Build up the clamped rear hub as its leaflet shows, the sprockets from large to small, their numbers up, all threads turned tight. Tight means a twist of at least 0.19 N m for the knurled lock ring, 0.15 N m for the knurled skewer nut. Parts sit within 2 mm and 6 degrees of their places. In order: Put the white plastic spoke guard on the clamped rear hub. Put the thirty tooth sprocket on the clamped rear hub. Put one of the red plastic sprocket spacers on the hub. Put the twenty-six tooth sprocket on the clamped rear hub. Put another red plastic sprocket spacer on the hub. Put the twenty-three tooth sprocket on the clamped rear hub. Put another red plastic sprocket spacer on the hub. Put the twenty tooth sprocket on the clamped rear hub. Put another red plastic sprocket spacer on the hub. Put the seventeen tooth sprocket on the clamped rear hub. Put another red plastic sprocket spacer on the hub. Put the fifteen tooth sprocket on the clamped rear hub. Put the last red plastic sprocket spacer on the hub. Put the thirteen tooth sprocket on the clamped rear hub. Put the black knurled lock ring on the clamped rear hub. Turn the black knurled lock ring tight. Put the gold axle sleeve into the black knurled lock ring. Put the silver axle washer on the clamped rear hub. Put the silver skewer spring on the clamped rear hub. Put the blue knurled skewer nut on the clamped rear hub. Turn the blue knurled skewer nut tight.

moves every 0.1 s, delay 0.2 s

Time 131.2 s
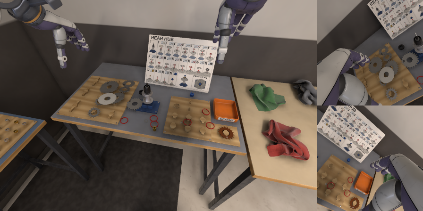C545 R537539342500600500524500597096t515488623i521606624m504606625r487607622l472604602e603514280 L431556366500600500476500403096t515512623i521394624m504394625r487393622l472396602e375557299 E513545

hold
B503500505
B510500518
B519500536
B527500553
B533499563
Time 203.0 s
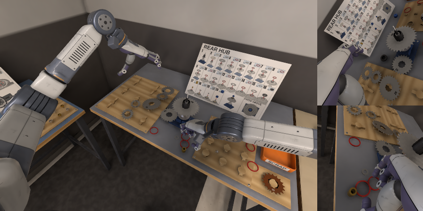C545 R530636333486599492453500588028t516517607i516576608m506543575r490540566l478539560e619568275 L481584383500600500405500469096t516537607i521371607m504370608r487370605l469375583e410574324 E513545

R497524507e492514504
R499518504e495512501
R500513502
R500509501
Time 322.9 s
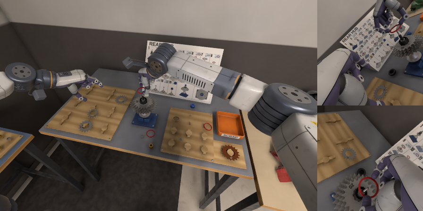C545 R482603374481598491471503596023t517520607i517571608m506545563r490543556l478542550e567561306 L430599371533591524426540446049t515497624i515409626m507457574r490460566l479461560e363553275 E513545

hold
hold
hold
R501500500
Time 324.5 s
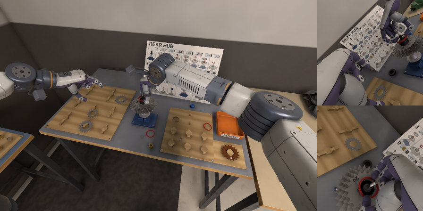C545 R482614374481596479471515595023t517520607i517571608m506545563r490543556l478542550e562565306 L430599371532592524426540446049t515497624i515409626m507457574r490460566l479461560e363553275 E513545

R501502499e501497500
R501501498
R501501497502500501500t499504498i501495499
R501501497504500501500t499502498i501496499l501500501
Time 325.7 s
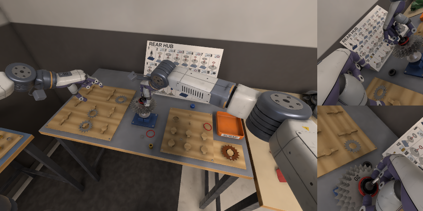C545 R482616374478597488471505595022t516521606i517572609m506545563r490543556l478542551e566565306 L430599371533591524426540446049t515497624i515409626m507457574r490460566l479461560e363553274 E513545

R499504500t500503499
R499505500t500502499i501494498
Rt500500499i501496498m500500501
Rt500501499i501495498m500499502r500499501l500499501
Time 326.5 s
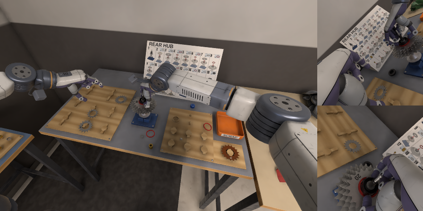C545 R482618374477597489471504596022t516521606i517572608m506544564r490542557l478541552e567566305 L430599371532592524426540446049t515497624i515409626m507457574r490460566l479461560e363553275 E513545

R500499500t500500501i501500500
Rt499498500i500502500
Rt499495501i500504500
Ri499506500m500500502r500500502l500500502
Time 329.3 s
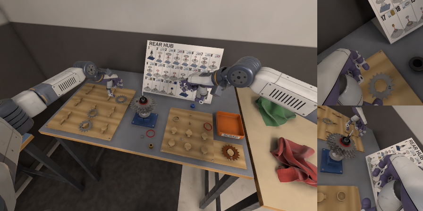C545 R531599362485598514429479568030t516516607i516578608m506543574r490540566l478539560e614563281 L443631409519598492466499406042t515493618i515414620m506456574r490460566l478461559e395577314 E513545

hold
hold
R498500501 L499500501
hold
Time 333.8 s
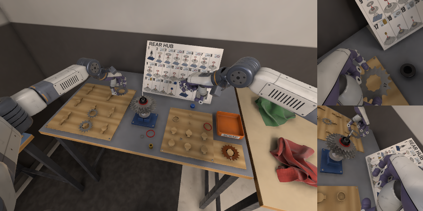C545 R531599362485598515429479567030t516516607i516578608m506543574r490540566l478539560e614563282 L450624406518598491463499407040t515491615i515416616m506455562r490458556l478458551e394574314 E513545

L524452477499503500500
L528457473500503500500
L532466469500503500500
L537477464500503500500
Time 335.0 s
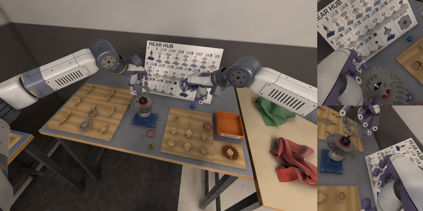C545 R531599362485598515429479567030t516516607i516578608m506543574r490540566l478539560e614563282 L482601374517598489455498411040t515491615i515416616m506455562r490458556l478458551e391566315 E513545

L500508500
hold
hold
hold
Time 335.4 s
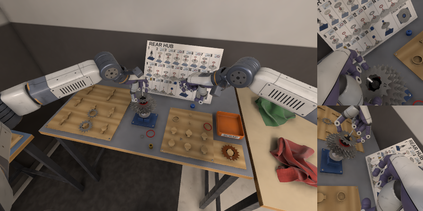C545 R531599362485598515429479567030t516516607i516578608m506543574r490540566l478539560e614563282 L482609374518598489455498411040t515491615i515416616m506455562r490458556l478458551e391570314 E513545

hold
hold
hold
L501499500
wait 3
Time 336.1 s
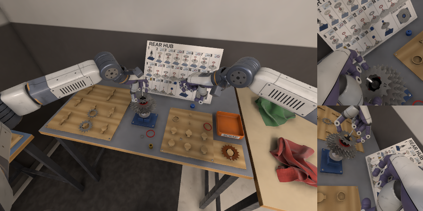C545 R531599362485598515429479567030t516516607i516578608m506543574r490540566l478539560e614563282 L482609374518598489455498411040t515491615i515416616m506455562r490458556l478458551e391570314 E513545

L500502501496500502500
L500504503491500504500
L501506504488501505500
L501506503489501505500
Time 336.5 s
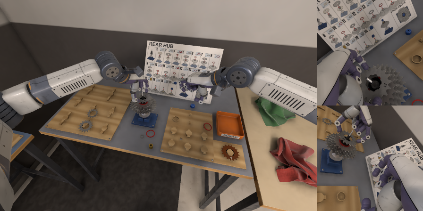C545 R531599362485598515429479567030t516516607i516578608m506543574r490540566l478539560e614563282 L482609374516598486455494411040t515491615i515416616m506455562r490458556l478458551e392570315 E513545

L501505502493500504500
L500503500
L499503498
L498502498
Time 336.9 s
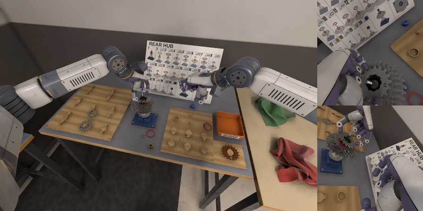C545 R531599362485598515429479568030t516516607i516578608m506543574r490540566l478539560e614563281 L482611375510596473456480413040t515491615i515416616m506455562r490458556l478458551e398569319 E513545

L498501498
L499501498
L499501498503500498500
L499501497507500496500
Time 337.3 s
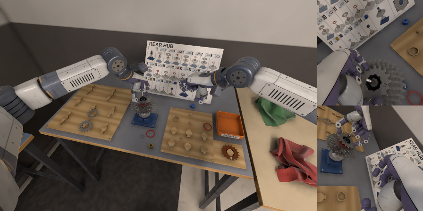C545 R531599362485598515429479567030t516516607i516578608m506543574r490540566l478539560e614563282 L481612374510596474456480412040t515490615i515415616m506455562r490458556l478458551e397569319 E513545

L499501497509500496500
L499501498509500496500
L499501498508500496500
L499502499507500496500
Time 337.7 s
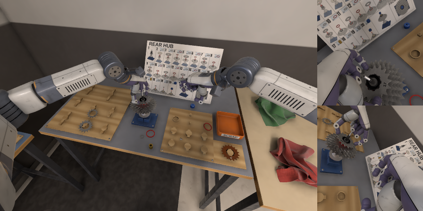C545 R531599362485598515429479567030t516516607i516578608m506543574r490540566l478539560e614563282 L481613374514597482455490411040t515490615i515415616m506455562r490458556l478458551e394570316 E513545

L500503500
L500503500
L501503501
L501503501
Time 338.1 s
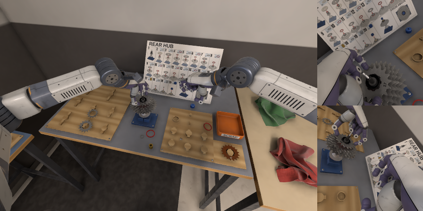C545 R531599362485598515429479567030t516516607i516578608m506543574r490540566l478539560e614563282 L481613374518598490455499411040t515490615i515415616m506455562r490458556l478458551e391572313 E513545

hold
hold
L500500500
hold
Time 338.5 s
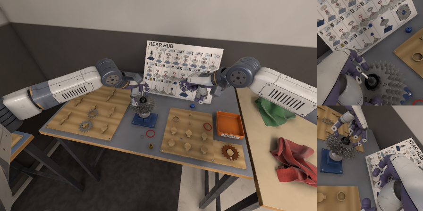C545 R531599362485598515429479567030t516516607i516578608m506543574r490540566l478539560e614563282 L482614374518598490455499411040t515490615i515415616m506455562r490458556l478458551e391572313 E513545

hold
L500498500t501492499i501509499
L500496500t500501500i500501500
Lt500502504i500498504
Lt500503505i500496505
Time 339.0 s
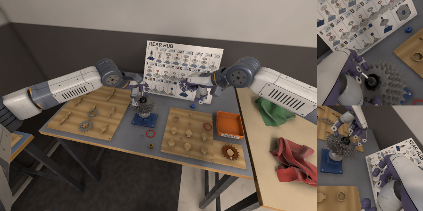C545 R531599362485598515429479567030t516516607i516578608m506543574r490540566l478539560e614563282 L482614374518598490455499411040t516490615i515415616m506455562r490458556l478458551e391572313 E513545

Lm500501502r500501502l500501501
Lt500501502i500499502m500501506r500501504l500502503
Li500501501m500500507l501502506
L500496500t500496495i501512487m500500510r500501508l501502507
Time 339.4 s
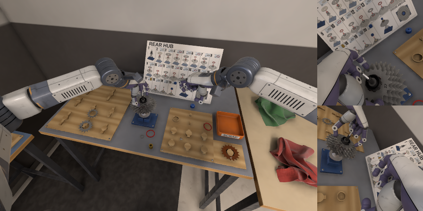C545 R531599362485598515429479567030t516516607i516578608m506543574r490540566l478539560e614563282 L482613374518598490455499411045t516493620i515411620m506455563r490458556l478458551e391572313 E513545

L500489500t500490486
L500477499501500500500t500488495i500507501m500500503r500501504l501500502
L500465498t499501498i500498500m500500501r500500502l500500501e499484503
L505464489500496500500t500500496i500501496
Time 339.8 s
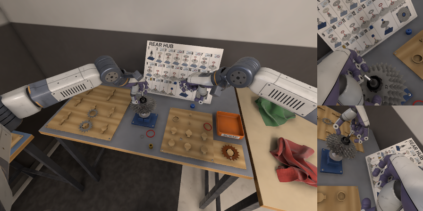C545 R531599362485598515429479567030t516516607i516578608m506543574r490540566l478539560e614563282 L482611374518598490455499411031t516485612i516423610m506456574r490460565l479461559e391571313 E513545

L512475472500489500500t500502495i500499493
L519488458499483500500t500499495i500501496
L522493451499480500500t500498501i501503499
L523495449499480500500t501487498i502513495m500500497r500500497l501499498
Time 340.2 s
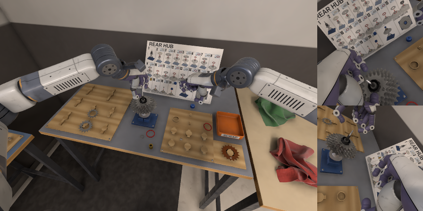C545 R531599362485598515429479567030t516516607i516578608m506543574r490540566l478539560e614563282 L483600369519598491461500408030t516484609i516423609m506456574r490460566l478461560e391567314 E513545

L523496448499479500500t501497499i501503499m500500499r500500499l501500500
L522501450499478500500t500502498i499496501m500500501r500500501e537505523
L522509451499475501500t500506499m500500502e548507527
L519522458499473501500r500500501e552504526
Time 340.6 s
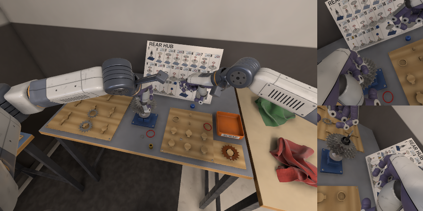C545 R531599362485598515429479567030t516516607i516578608m506543574r490540566l478539560e614563282 L493597347521598497492499400020t516478607i517430606m506456573r490460565l479461559e397568319 E513545

L514538471499474500500e545499520
L507550485499475500500e535497514
L501555495499476500500e529500509
L497553505499476500500e521511504
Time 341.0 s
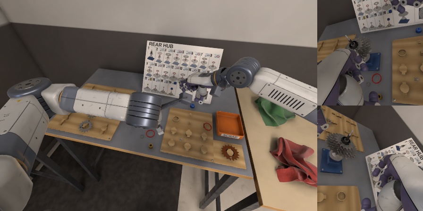C545 R531599362485598515429479567030t516516607i516578608m506543574r490540566l478539560e613563282 L499605333521598504523499403027t516483606i516424608m506456574r490460566l479461560e415569328 E513545

L494552514499476500500e514524498
L490545524499477500500e506525495
L485539534500478500500e500520494
L486526532500483500500e497510496
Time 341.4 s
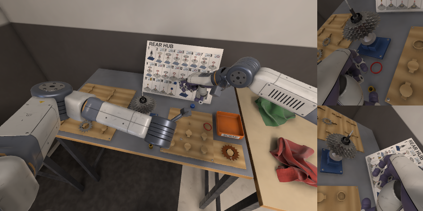C545 R531599362485598515429479567030t516516607i516578608m506543574r490540566l478539560e614563282 L498629335519598510558498418028t516483606i516424608m506456574r490460566l479461560e424573330 E513545

L492513517500491500500
hold
hold
hold
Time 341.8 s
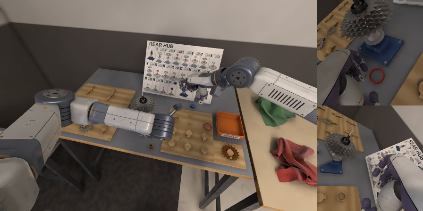C545 R531599362485598515429479567030t516516607i516578608m506543574r490540566l478539560e614563281 L494638345516598513572497431028t516483606i516424608m506456574r490460566l479461560e424578328 E513545

hold
hold
L495511510
L491522518
L489526519
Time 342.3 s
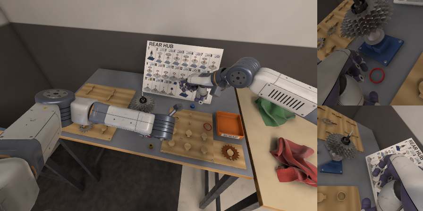C545 R531599362485598515429479567030t516516607i516578608m506543574r490540566l478539560e614563282 L494638345516598514572498431028t516483606i516424608m506456574r490460566l479461560e424579328 E513545

L492522514
L495517507
L499513503
L500508500
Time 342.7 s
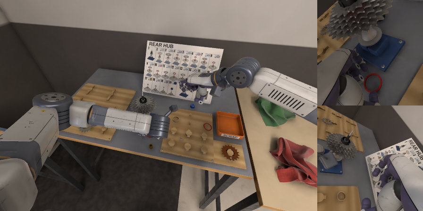C545 R531599362485598515429479568030t516516607i516578608m506543574r490540566l478539560e614563282 L491647352516598513572498431028t516483606i516424608m506456574r490460566l479461560e421581326 E513545

L500506500e502499501
L500503500
L500501500
Li500499500
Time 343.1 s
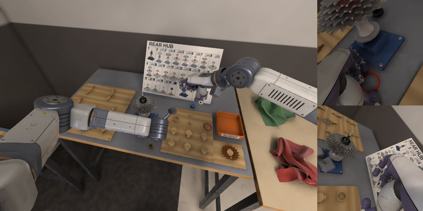C545 R531599362485598515429479567030t516516607i516578608m506543574r490540566l478539560e614563282 L490651352516598514572498431027t516483606i516424608m506456574r490460566l479461560e421583326 E513545

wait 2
Lt500495500i500505500
L500501500
hold
Lt501499500i500500501
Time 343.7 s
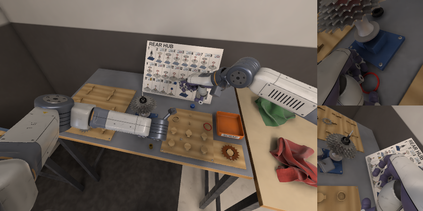C545 R531599362485598515429479567030t516516607i516578608m506543574r490540566l478539560e614563282 L490651352516598514572498431028t516483606i516424607m506456574r490460566l479461560e421582326 E513545

Li500502500m500500499r500500499l500500499
Lt500497499i501505499m500500497r500500497l500500498
Lt500495498i501507498l501500497
Lm500500497r500500497
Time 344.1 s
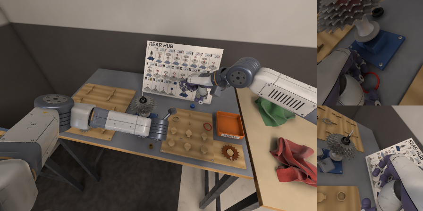C545 R531599362485598515429479567030t516516607i516578608m506543574r490540566l478539560e614563282 L490651352516598514572498431023t517479607i517427607m506456574r490460566l479461560e421582326 E513545

Lt500492498i501507498m500500497r500500497l501499497
Lm500500497r500500497
Lm500500497r500500497l500500498
Lm500500497r500500497l500500498
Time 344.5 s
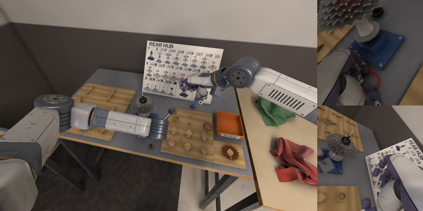C545 R531599362485598515429479567030t516516607i516578608m506543574r490540566l478539560e614563282 L490651352516598514572498431022t517480607i517428607m506456571r490460563l479461557e421582326 E513545

hold
Lm500500497r500499497l500499498
hold
Lm500500497l500499498
